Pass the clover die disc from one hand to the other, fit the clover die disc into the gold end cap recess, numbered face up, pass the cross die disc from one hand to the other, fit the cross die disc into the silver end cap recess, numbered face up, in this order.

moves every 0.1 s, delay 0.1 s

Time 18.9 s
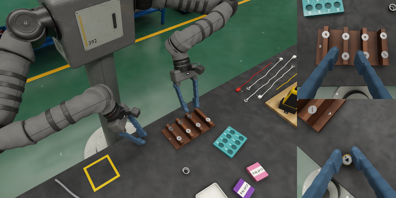C549 R496684358555583491483500402017e383641334 L545669384524583450410500457033e586608477

hold
hold
hold
hold
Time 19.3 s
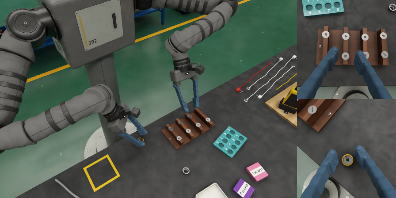C549 R496684358555583491483500402036e383641334 L545669384524583450410500457033e586608477

R500497500 L501503499
R500492500 L502509496e500495496
R498484500 L502518493e500489491
R493475501 L503525491e500479484
R490472502 L502528492e499474481
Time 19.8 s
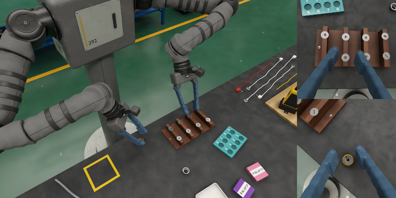C549 R495681358555583491483500402036e383640334 L545672383524583450410500457033e586607476

R490474502 L502524495e498471481
R492482502 L502517498e498475485
R495490501 L501510500e499483491
Le499491496
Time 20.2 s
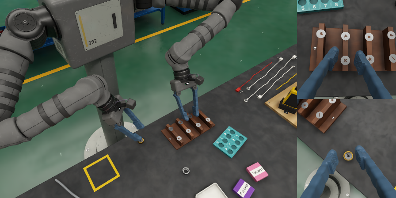C549 R492673359555583490483500402036e382636332 L546679381524583450410500457033e586599470

hold
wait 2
L500500500500500500481
hold
hold
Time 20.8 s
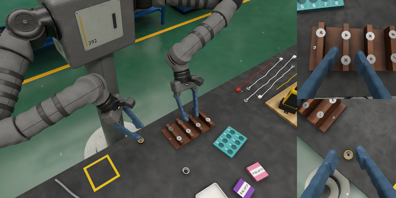C549 R492673359555583491483500402036e382635331 L546680381524583450410500457033e586597469

hold
hold
hold
L500499500
R501499500502502501500 L500496500
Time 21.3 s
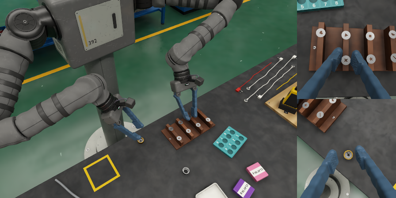C549 R492673359555583491483500402036e382635331 L546680381524583450410500457018e586597469

R502497500504503501500 L500491500
R504495499509507503500 L500482500
R505493499513510504500 L500475500499500501500
R507491499516512505500 L497469498497500504500
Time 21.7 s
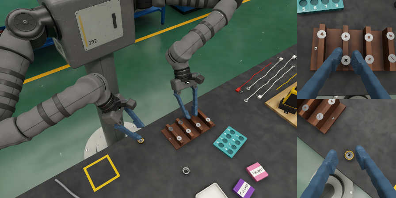C549 R493672359553585493478505403036e383635331 L546677381524583450410500457018e586595470

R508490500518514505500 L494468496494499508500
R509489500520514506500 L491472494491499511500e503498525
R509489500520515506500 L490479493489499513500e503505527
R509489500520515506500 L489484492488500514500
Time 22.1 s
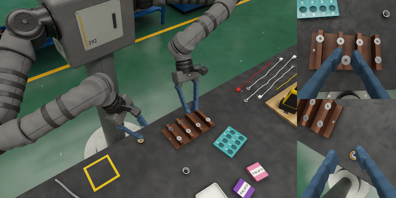C549 R495669359547588503463523410036e388635330 L544667380518581445411490456018e586593475

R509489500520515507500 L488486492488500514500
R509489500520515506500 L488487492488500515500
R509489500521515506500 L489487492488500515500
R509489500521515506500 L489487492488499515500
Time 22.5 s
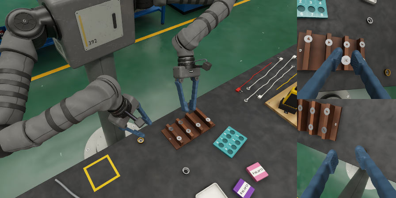C549 R498665359543589515447538424036e394636330 L540663378506576435414471458018e587596483

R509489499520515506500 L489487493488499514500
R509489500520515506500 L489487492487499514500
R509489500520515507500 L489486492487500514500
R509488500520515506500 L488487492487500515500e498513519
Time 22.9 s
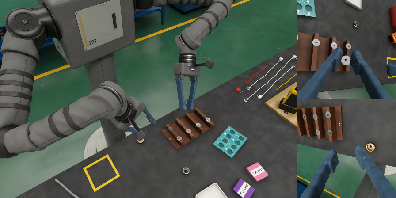C549 R501661359540587530432550447036e399638331 L536658375495565424421451463018e587602492

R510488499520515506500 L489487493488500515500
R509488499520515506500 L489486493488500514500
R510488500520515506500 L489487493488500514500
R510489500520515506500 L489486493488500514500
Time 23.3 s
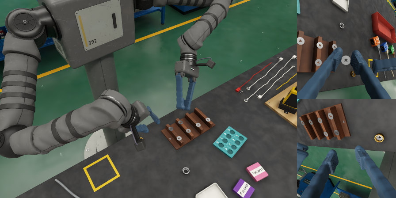C549 R504657358540581542421554471036e402640332 L533654372486553417430435470018e586606497

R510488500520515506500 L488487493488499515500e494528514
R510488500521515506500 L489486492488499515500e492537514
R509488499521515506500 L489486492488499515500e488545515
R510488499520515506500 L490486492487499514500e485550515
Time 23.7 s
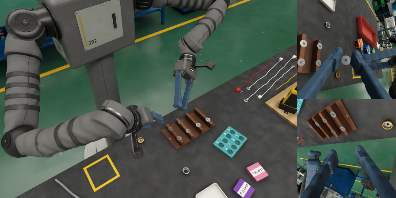C549 R507654358543575551415553493036e405643334 L529650370479541411441423478018e585613499

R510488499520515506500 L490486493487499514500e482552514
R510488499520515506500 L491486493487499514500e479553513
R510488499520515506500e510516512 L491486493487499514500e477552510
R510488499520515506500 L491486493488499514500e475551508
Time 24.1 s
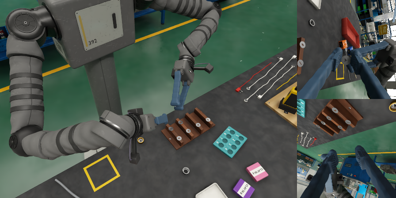C549 R510650358547565559413546519036e407647336 L526646368474526407454412488018e580628503

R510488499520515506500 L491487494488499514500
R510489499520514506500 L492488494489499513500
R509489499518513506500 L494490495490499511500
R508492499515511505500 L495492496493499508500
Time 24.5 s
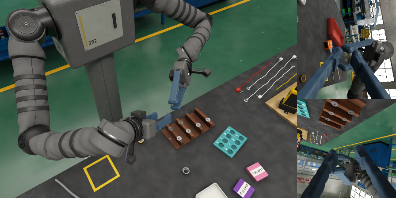C549 R513646358553555564415533542036e410652340 L523642366472510404467405499018e573643505

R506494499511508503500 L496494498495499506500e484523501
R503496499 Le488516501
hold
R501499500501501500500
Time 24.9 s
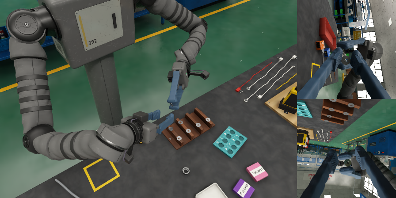C549 R515645357557549566418525552036e412655343 L522640365473503404473404504018e568650506

hold
hold
hold
R500500501501502500500
R500499503501505500500
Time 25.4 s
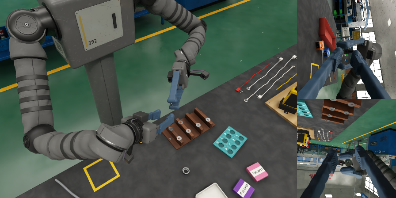C549 R515644357558549566419524553036e412655343 L522640365473503404474404505018e567651506

R501499506503510500500
R502499508504515499500
R503500510505520499500
R503499511506522499500
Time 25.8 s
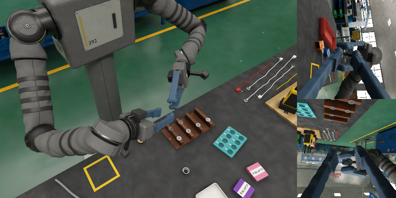C549 R516644359565547560425523562036e410659346 L522640365473503404474404505018e567651506

R503499512506523499500e491533536
R504498512506523499500
R506498512505519499500
R509497512504515499500
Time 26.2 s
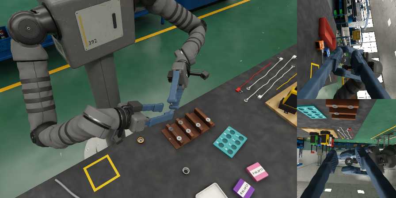C549 R517644363578543545443519580036e407669356 L522640365473503404474404505018e567651506

R511496510503509499500
R512496509
R509497506
hold
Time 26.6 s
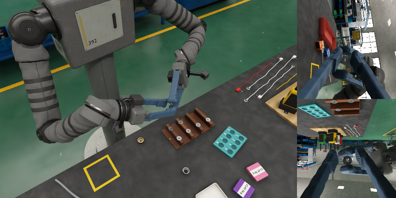C549 R520643366583541538452517586036e408673363 L522640365473503404474404505018e567651506

hold
hold
hold
R500500500500500500478
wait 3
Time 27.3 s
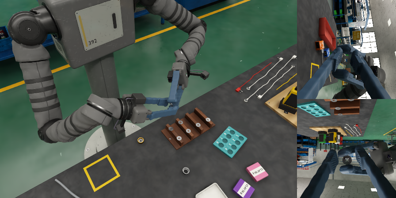C549 R521643367583541538452517586036e410673363 L522640365473503404474404505018e567651506

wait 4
L500500500500500500515
hold
hold
hold
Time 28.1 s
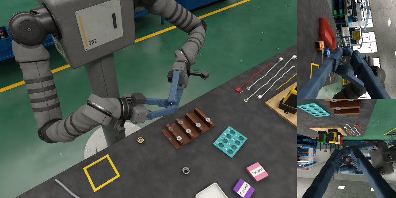C549 R521643367583541538452517586017e410673363 L522640365473503404474404505018e567651506

hold
hold
R497501498 L503499501
R491502495 L509498505
